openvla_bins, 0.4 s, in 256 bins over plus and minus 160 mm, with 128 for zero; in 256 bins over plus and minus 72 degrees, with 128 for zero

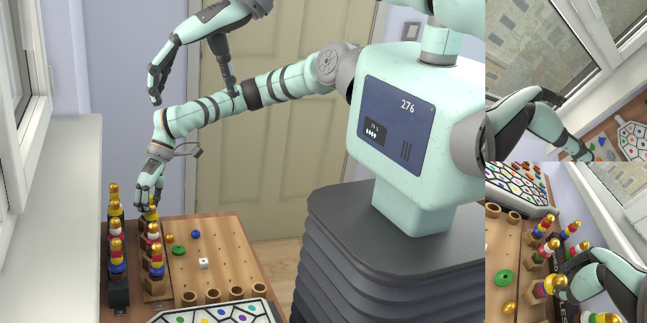R -215 106 1045, -6 89 46, -49 37 -79, 14, tips 13 26 104, 20 54 105, 5 53 104. L -58 -86 549, -8 89 45, 92 -11 37, 81, tips 13 10 103, 18 -89 104, 3 -90 105. Base. Camera 705, 8 -89 -45

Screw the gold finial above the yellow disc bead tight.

128 129 127 122 199 165 1 128 127 128 128 128 128 128 128 128 128 128 128 128 128 128 255 128 128 128 128 128 128 128 128 128 128 128 128
